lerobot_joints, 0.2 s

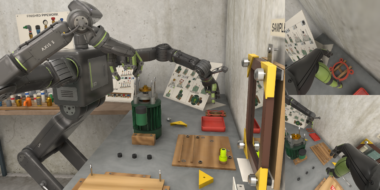R joints 118 84 -82 115 118 -74 6, 374 -282 344, 1 25 -97, 81 56 15, 43, tips 15 18 124, 24 75 125, 6 76 126, -10 40 66, -22 40 60. L joints 95 40 -107 76 61 -90 127, 599 363 94, 16 -1 -99, -8 -100 0, 96, tips 15 11 123, 24 -105 124, 6 -105 125, -10 -40 66, -21 -39 60. Torso joints 325. Base. Camera 724 -1034 487, -36 90 -25, 93 36 -5
{"right_j1.pos": 118.1, "right_j2.pos": 84.4, "right_j3.pos": -81.9, "right_j4.pos": 115.1, "right_j5.pos": 117.9, "right_j6.pos": -74.4, "right_j7.pos": 6.2, "right_grip.pos": 44, "right_thumb_x.pos": 15.0, "right_thumb_y.pos": 18.1, "right_thumb_z.pos": 124.3, "right_index_x.pos": 23.8, "right_index_y.pos": 75.4, "right_index_z.pos": 125.4, "right_middle_x.pos": 5.9, "right_middle_y.pos": 75.9, "right_middle_z.pos": 125.6, "right_ring_x.pos": -9.9, "right_ring_y.pos": 40.0, "right_ring_z.pos": 65.9, "right_little_x.pos": -21.8, "right_little_y.pos": 39.5, "right_little_z.pos": 59.6, "left_j1.pos": 94.5, "left_j2.pos": 40.0, "left_j3.pos": -106.9, "left_j4.pos": 75.7, "left_j5.pos": 60.9, "left_j6.pos": -90.3, "left_j7.pos": 126.8, "left_grip.pos": 100, "left_thumb_x.pos": 15.3, "left_thumb_y.pos": 10.9, "left_thumb_z.pos": 123.0, "left_index_x.pos": 24.1, "left_index_y.pos": -104.9, "left_index_z.pos": 124.3, "left_middle_x.pos": 6.1, "left_middle_y.pos": -105.5, "left_middle_z.pos": 125.0, "left_ring_x.pos": -10.2, "left_ring_y.pos": -40.0, "left_ring_z.pos": 66.1, "left_little_x.pos": -21.2, "left_little_y.pos": -38.7, "left_little_z.pos": 59.8, "t1.pos": 324.7, "forward.pos": 0.0, "left.pos": 0.0, "turn_left.pos": 0.0}

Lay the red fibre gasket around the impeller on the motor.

{"right_j1.pos": 118.1, "right_j2.pos": 84.5, "right_j3.pos": -81.8, "right_j4.pos": 115.2, "right_j5.pos": 118.0, "right_j6.pos": -74.4, "right_j7.pos": 6.2, "right_grip.pos": 44, "right_thumb_x.pos": 15.3, "right_thumb_y.pos": 17.7, "right_thumb_z.pos": 124.2, "right_index_x.pos": 23.8, "right_index_y.pos": 75.3, "right_index_z.pos": 125.3, "right_middle_x.pos": 5.9, "right_middle_y.pos": 75.9, "right_middle_z.pos": 125.6, "right_ring_x.pos": -9.9, "right_ring_y.pos": 39.9, "right_ring_z.pos": 65.9, "right_little_x.pos": -21.7, "right_little_y.pos": 39.6, "right_little_z.pos": 59.7, "left_j1.pos": 90.9, "left_j2.pos": 37.4, "left_j3.pos": -107.7, "left_j4.pos": 70.8, "left_j5.pos": 61.3, "left_j6.pos": -89.1, "left_j7.pos": 131.7, "left_grip.pos": 100, "left_thumb_x.pos": 15.3, "left_thumb_y.pos": 10.9, "left_thumb_z.pos": 123.0, "left_index_x.pos": 24.1, "left_index_y.pos": -104.9, "left_index_z.pos": 124.3, "left_middle_x.pos": 6.1, "left_middle_y.pos": -105.3, "left_middle_z.pos": 125.0, "left_ring_x.pos": -10.3, "left_ring_y.pos": -40.6, "left_ring_z.pos": 65.3, "left_little_x.pos": -20.9, "left_little_y.pos": -38.7, "left_little_z.pos": 59.8, "t1.pos": 324.9, "forward.pos": 0.1, "left.pos": 0.1, "turn_left.pos": 0.0}
